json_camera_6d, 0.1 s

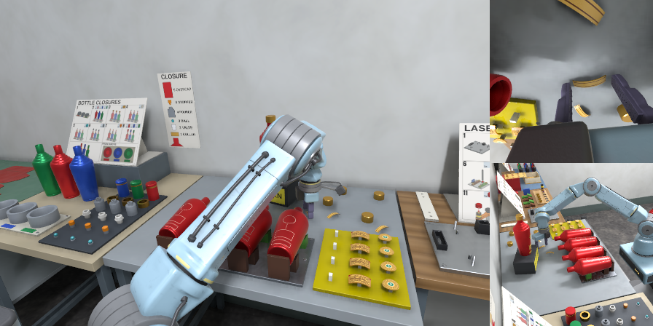R 210 164 941, 8 94 33, -5 -33 94, 54. Base. Camera 500, -8 -94 -34
{"arm": {"position": [0.210, 0.164, 0.941], "rotation": [-0.996, 0.092, -0.015, -0.045, -0.331, 0.943], "gripper": 0.054}, "base": [0.000, 0.000, 0.000]}

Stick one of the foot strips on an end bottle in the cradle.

{"arm": {"position": [0.210, 0.173, 0.947], "rotation": [-0.995, 0.094, -0.015, -0.046, -0.332, 0.942], "gripper": 0.054}, "base": [0.000, 0.000, 0.000]}
